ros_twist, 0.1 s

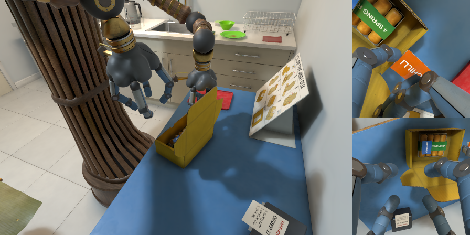R 533 -325 1099, 7 24 -97, 86 47 18, 65, tips 0 -42 179, 42 0 179, 0 42 179, -42 0 179. L 608 -33 913, 0 1 -100, -96 27 1, 0, tips 0 -34 114, 35 -1 182, 0 7 139, -34 -1 182. Base. Camera 802 -721 1408, -33 71 -62, 92 39 -3

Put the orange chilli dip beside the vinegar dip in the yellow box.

right_twist: {linear: {x: 0.000, y: 0.000, z: 0.000}, angular: {x: 0.00, y: 0.00, z: 0.00}}
right_gripper: {position: 0.065}
right_thumb: {thumb_x: 0.000, thumb_y: 0.000, thumb_z: 0.000}
right_index: {index_x: 0.000, index_y: 0.000, index_z: 0.000}
right_middle: {middle_x: 0.000, middle_y: 0.000, middle_z: 0.000}
right_ring: {ring_x: 0.000, ring_y: 0.000, ring_z: 0.000}
left_twist: {linear: {x: -0.037, y: -0.223, z: -0.014}, angular: {x: 0.00, y: 0.00, z: 0.00}}
left_gripper: {position: 0.000}
left_thumb: {thumb_x: 0.000, thumb_y: 0.000, thumb_z: 0.000}
left_index: {index_x: 0.000, index_y: 0.000, index_z: 0.000}
left_middle: {middle_x: 0.000, middle_y: 0.000, middle_z: 0.000}
left_ring: {ring_x: 0.000, ring_y: 0.000, ring_z: 0.000}
cmd_vel: {linear: {x: 0.000, y: 0.000}, angular: {z: 0.00}}
